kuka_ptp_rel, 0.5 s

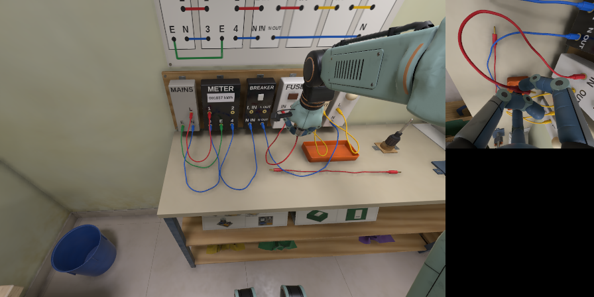R joints 5 5 95 -6 54 24, 509 -65 143, 24 -12 -96, 87 -42 27, 18, tips 0 29 102, 10 1 132, -12 1 132. Torso joints 106. Base. Camera 75 205 535, 70 -4 -72, -6 -100 0

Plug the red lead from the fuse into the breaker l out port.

PTP_REL {A1 -4.74, A2 7.60, A3 -9.37, A4 4.44, A5 1.21, A6 -17.96}
GRIP(2.6)
